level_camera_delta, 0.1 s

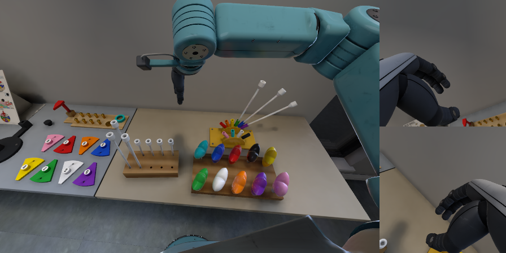R -31 260 363, -7 100 1, -9 -1 100, 36, tips 15 22 124, 24 72 125, 7 73 125. L -396 -30 302, -8 94 34, 21 35 -91, 36, tips 15 -21 124, 24 -72 125, 7 -72 125. Base. Head -13 48. Camera 626, 0 74 67, 100 0 0

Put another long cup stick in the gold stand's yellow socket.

R451501478500497498501t500500501i500500500m500500500 L500500500500500500499t500499500i500500500m500501500 B500500500
